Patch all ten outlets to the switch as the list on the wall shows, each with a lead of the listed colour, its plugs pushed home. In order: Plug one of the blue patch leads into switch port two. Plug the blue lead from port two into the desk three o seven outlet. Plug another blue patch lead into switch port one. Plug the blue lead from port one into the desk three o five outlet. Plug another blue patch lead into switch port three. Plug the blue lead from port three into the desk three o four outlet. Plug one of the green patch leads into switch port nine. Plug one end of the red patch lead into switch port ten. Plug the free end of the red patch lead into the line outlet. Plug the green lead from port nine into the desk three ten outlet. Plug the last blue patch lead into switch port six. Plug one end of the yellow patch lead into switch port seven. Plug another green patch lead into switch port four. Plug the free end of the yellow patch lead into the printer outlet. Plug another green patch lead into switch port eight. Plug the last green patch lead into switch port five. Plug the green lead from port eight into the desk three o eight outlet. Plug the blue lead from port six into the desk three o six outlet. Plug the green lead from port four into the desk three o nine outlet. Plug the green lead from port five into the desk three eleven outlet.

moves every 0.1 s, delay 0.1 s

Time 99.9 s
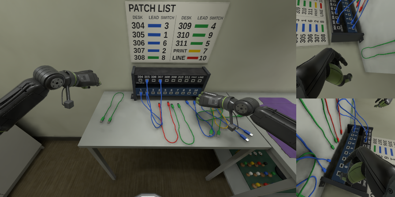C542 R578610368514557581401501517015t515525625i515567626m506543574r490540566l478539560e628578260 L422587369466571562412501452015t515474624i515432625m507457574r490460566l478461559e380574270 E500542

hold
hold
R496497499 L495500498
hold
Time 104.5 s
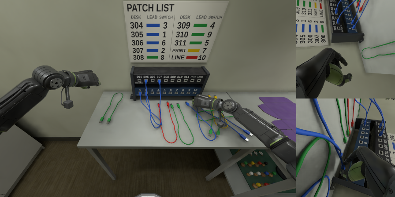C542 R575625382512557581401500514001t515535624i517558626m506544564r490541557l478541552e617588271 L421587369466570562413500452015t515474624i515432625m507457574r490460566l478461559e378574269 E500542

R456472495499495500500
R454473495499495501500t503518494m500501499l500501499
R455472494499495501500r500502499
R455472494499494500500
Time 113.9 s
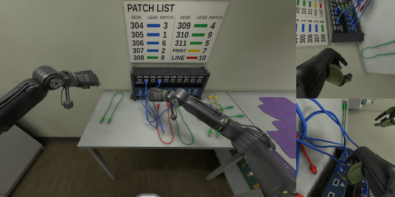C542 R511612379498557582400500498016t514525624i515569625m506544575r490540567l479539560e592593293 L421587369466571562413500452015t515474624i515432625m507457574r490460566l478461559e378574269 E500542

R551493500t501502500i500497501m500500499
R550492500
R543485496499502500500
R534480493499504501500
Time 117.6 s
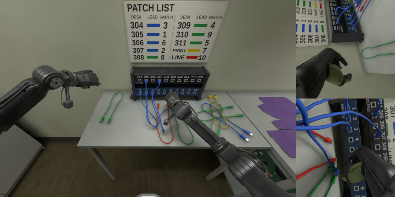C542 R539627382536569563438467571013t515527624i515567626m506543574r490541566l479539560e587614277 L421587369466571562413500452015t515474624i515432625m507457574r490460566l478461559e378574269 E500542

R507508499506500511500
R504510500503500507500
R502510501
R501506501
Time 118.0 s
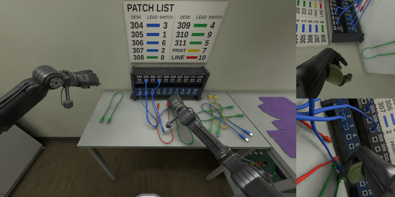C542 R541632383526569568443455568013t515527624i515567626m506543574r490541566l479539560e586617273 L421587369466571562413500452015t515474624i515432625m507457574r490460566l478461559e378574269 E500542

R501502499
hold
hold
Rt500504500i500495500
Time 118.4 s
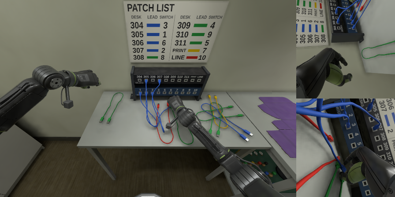C542 R541633383526569568443455568013t515527624i515566626m506543574r490541566l479539560e586618272 L421587369466571562413500452015t515474624i515432625m507457574r490460566l478461559e378574269 E500542

hold
Rt500504500i500494500
Rt500504500i501494500
Rt500504500i501494500
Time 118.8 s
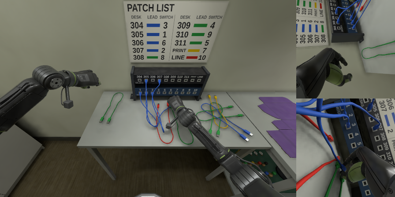C542 R541633383527569568443455568006t515531624i516560626m506543574r490541566l479539560e586617272 L421587369466571562413500452015t515474624i515432625m507457574r490460566l478461559e378574269 E500542

Rt500501500i500499499
Rt501505498i501492497m500500499r500500499l500500499
Rt501512496i502486495m500500497r500500497l501500497
Rt502518494i503481493
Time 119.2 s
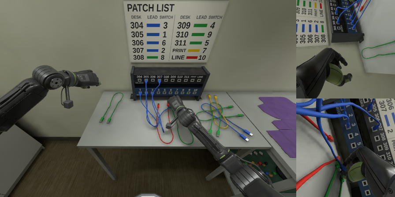C542 R541633383527569568443455568004t515532624i516558625m506544573r490541565l479539559e586617272 L421587369466571562413500452015t515474624i515432625m507457574r490460566l478461559e378574269 E500542

Ri503483493m500500497r500500497
Rt502518494i503483493m500500497r500500497l501500497
Rt502515496i502486495m500500497
Rt502509497i501492497m500500497r500500497
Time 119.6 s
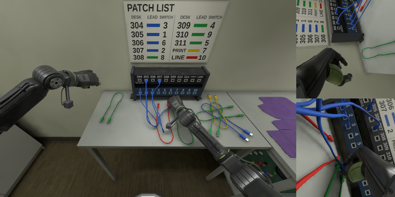C542 R541633383527569568443455568002t514533624i516558625m506544569r491540561l480539555e586617272 L421587369466571562413500452015t515474624i515432625m507457574r490460566l478461559e378574269 E500542

R501495498m500500497r499500497l500500498
R500479489500498499500t503514496i503485495m500500497l500500498
R499462481499496498500t503515495i503484494m500500497r500501497
R495452484498495498500m500500497r500501498l500501498
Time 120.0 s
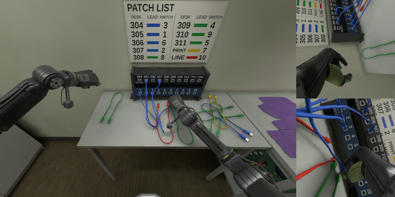C542 R540622378525569568439457566002t515534624i517558626m506544566r490541558l479539553e591615272 L421587369466571562413500452015t515474624i515432625m507457574r490460566l478461559e378574269 E500542

R491449493498495498500t503519494i503481492m500500497
R489449499498495498500t503517494i502482492r499501498
R487450500498494498500t503515495i501484493m500501498l500501499e504472526
R482452499498492497500r500501499
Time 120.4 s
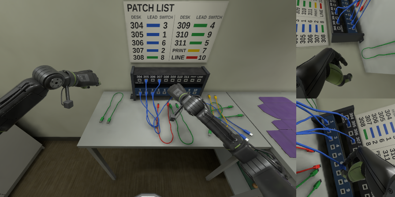C542 R535600377522570568432461562002t515534624i516558625m506545563r490542556l478540551e594604282 L421587369466571562413500452015t515474624i515432625m507457574r490460566l478461559e378574269 E500542

R476456498497490495500i503484494r500502499
R468463498496487494500
R464471498495485493500
R463481498495485493500
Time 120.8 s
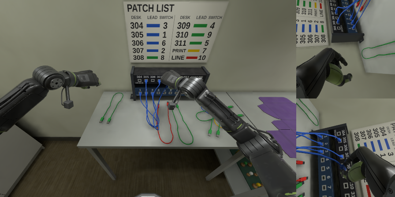C542 R522587377516572568419471551002t515534624i516558625m506545562r490543556l478541551e590592295 L421587369466571562413500452015t515474624i515432625m507457574r490460566l478461559e378574269 E500542

R462489498496484493500l500501500
R462495499496484493500
R463497499496484493500t504516495i503482493
R463498498496484492500t503514496i502484494
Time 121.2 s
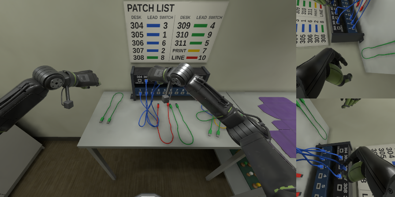C542 R504584376509575566406484531002t515534624i517558625m506545562r490543556l478542551e580584303 L421587369466571562413500452015t515474624i515432625m507457574r490460566l478461559e378574269 E500542

R463498498496485492500t504518494i503480492
R463499499496485492500t504522492i503477490
R466501502497485493500t505525489i504474487
R479507510498489495500t506528487i503471484
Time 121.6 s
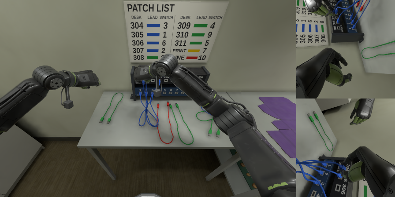C542 R488585376503577563400497509002t514534624i517557625m506545562r490543556l478542551e567576309 L421587369466571562413500451015t515474624i515432625m507457574r490460566l478461559e378574269 E500542

R492513517499494498500t507531485i505469482
R500515521500497499500t507532484i506467481
R501515519500498499500
R501508511i506468482
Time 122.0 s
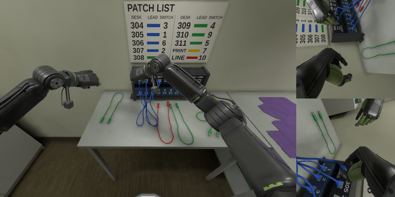C542 R485591385502578562400501502001t515535623i517557625m506545562r490543556l478542551e561576309 L421587369466571562413500452015t515474624i515432625m507457574r490460566l478461559e378574269 E500542

R501502502t507529486i506470484
Rt506522492i504477490l500500499
Rt505514496i502485494m500500499
R501498499
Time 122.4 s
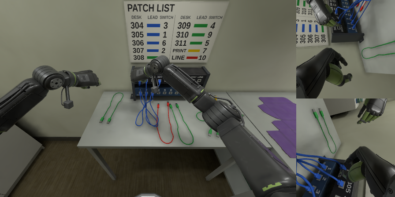C542 R485592386502578562400501502002t516534624i516557625m506545562r490543555l478542550e561576310 L421587369466571562413500452015t515474624i515432625m507457574r490460566l478461559e378574269 E500542

Rl501500500
Rm500500501
hold
R501499499499500500500
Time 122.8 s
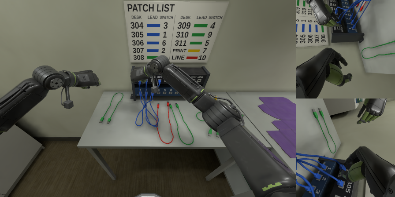C542 R485592386502578562400501502003t517533624i516557625m506545562r490543555l478542550e561576309 L421587369466571562413500452015t515474624i515432625m507457574r490460566l478461559e378574269 E500542

R499499502496499495500t502515495i502486495
R498499504493498490500
R496498504492498490500t502516495l500500501
R498498504494498492500t502513496i502487495
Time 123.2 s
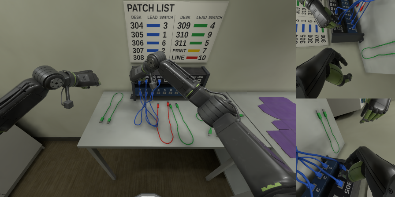C542 R484592388510583554401513499003t516534624i516558626m506545563r490543556l478542550e553568311 L421587369466571562413500452015t515474624i515432625m507457574r490460566l478461559e378574269 E500542

R500498503497499495500t503515495i503485494
R501499503t502513496i502487495
R501499503
R502499504t501514495i502486494e497494500
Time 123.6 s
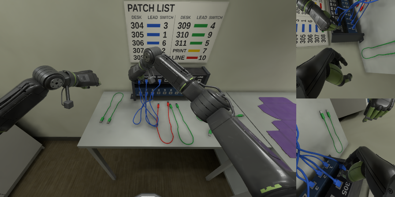C542 R484592389513584553401516498003t518533624i516557625m506545563r490543556l478542551e548565312 L421587369466570562413500452015t515474624i515432625m507457574r490460566l478461559e378574269 E500542

R502499504t501518494i503483493
Rt500521492i503481492
Rt500524490i504479490
Rt501527489i505476489
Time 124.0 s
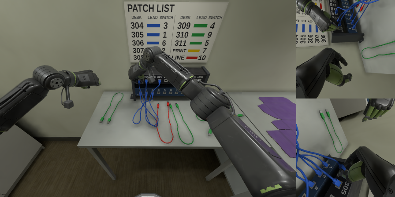C542 R484592390513584553401516498002t518533624i516556625m506545563r490543556l478542551e547563312 L421587369466571562413500452015t515474624i515432625m507457574r490460566l478461559e379574270 E500542

Rt501529487i506473487
hold
hold
R503501503t500528487i506473486
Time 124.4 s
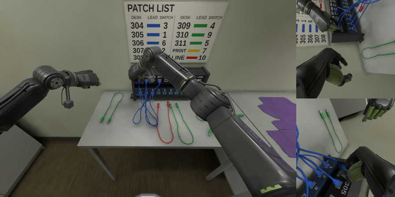C542 R484592390513584553401516498002t519534624i516557625m506545563r490543556l478542551e547563312 L421587369466571562413500452015t515474624i515432625m507457574r490460566l478461559e379574270 E500542

R503502503
R502501503
hold
R502498503e501494500
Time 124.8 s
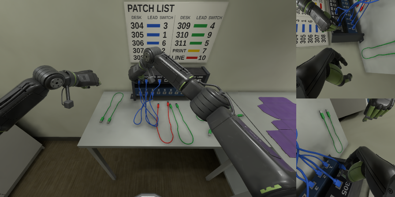C542 R484592390513584553401516498002t519534623i516557625m506545563r490543556l478542551e547563312 L421587369466571562413500452015t515474624i515432625m507457574r490460566l478461559e379574270 E500542

R503498503e503491501
R505499503t499528488e503497500
R505500503
R503501503
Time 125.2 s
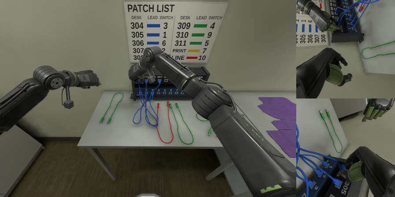C542 R484592390512584553401516497002t518534624i516557625m506545563r490543556l478542551e549562312 L421587369466571562413500452015t515474624i515432625m507457574r490460566l478461559e379574270 E500542

hold
hold
hold
R503500500
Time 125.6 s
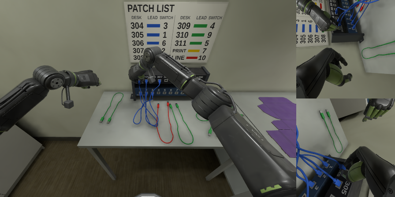C542 R484592390512584553401516498002t518534624i516556625m506545563r490543556l478542551e548562312 L421587369466571562413500452015t515474624i515432625m507457574r490460566l478461559e379574270 E500542

R503500496
R503500496
R502499496t501525490i505475488
Rt500517494i503482493m500500499
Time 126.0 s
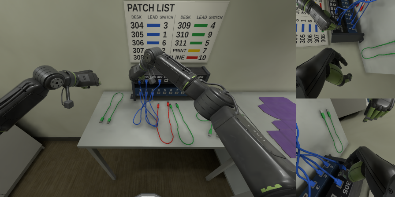C542 R485592388513584553401516498002t514534623i516557625m506545563r490543556l478542551e551563312 L421587369466571562413500452015t515474624i515432625m507457574r490460566l478461559e378574269 E500542

Rt500512496i502487495
Rt501512496
Rt502512497
Rt503512496m500500501
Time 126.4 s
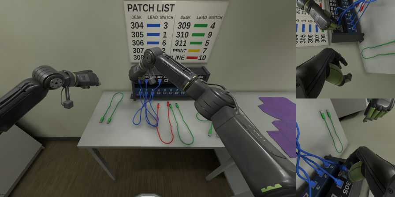C542 R485592388513584553401516498003t513533624i516557625m506545562r490543556l478542551e551563312 L421587369466571562413500452015t515474624i515432625m507457574r490460566l478461559e378574269 E500542

R500499498
hold
R501499498
hold
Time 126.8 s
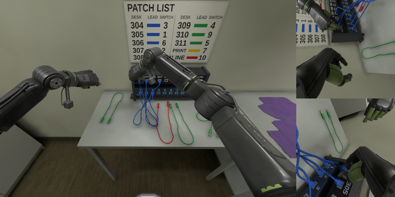C542 R485593388513584553401516498003t514533624i516557625m506545563r490543556l478542551e551563312 L421587369466571562413500452015t515474624i515432625m507457574r490460566l478461559e378574269 E500542

hold
hold
R502510497506500500500
R503521494513500500500
R504525492515500500500t503515496
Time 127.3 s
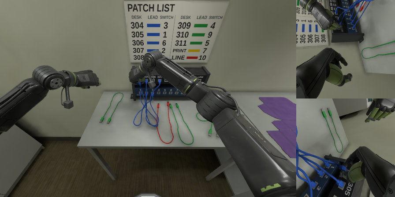C542 R485599387513576563401516500003t514533624i516557625m506545563r490543556l478542551e557569311 L421587369466571562413500452015t515474624i515432625m507457574r490460566l478461559e379574269 E500542

R503522494514500501500t503513496i502488495
R502513501508500501500t504513496i502488496
R501503508
R500497509
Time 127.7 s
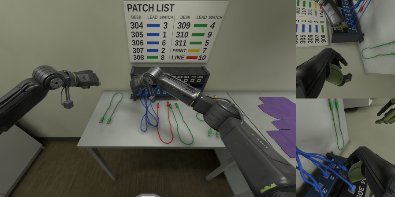C542 R486603388512570570401515502003t515534624i516558625m506545563r490543556l478542551e561575310 L421587369466571562413500452015t515474624i515432625m507457574r490460566l478461559e378574269 E500542

R500496505
R501494502501500500500
R502493500
R502493499
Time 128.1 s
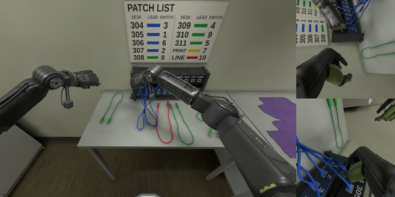C542 R486602390512569571401516502003t516534624i516558625m506545563r490543556l478542551e560574310 L421587369466571562413500452015t515474624i515432625m507457574r490460566l478461559e378574269 E500542

R501494500
R501492501
R501490502
Rt500512496i502487495
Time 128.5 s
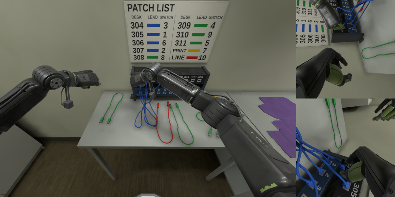C542 R486599391512570571401516502003t517534624i516558625m506545563r490543556l478542551e559572310 L421587369466571562413500452015t515474624i515432625m507457574r490460566l478461559e378574269 E500542

R501497498
R501502489
R501504482500501501500
R500496486500506505500
